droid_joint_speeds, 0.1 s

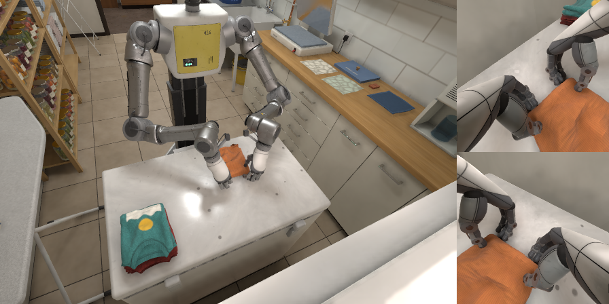R joints 36 24 -40 102 37 -88 57, 614 -60 39, -34 24 -91, 94 9 -33, 35, tips 14 25 134, 25 76 135, 6 76 136, -11 77 131. L joints 43 27 -45 97 48 -82 46, 622 48 40, -39 -13 -91, -89 32 34, 34, tips 15 -26 134, 25 -76 135, 7 -76 135, -11 -77 131. Torso joints 786. Base. Camera 1104 -337 829, -58 34 -74, 42 91 9

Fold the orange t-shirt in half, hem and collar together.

[-0.01, 0.00, 0.00, 0.00, 0.00, 0.01, 0.00, 0.66, 0.000, 0.000, 0.000, 0.000, 0.000, 0.000, 0.000, 0.000, 0.000, 0.000, 0.000, 0.000, 0.00, -0.01, 0.00, -0.02, 0.00, 0.01, 0.00, 0.67, 0.000, 0.000, 0.000, 0.000, 0.000, 0.000, 0.000, 0.000, 0.000, 0.000, 0.000, 0.000, -0.001, 0.000, 0.000, 0.00]
